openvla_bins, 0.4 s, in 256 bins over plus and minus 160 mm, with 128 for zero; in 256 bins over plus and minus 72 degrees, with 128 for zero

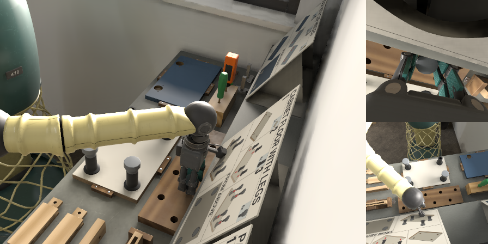R 22 168 1089, -8 77 64, -38 57 -73, 45. Camera 894, 9 -77 -63

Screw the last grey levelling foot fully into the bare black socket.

121 99 122 128 128 128 80
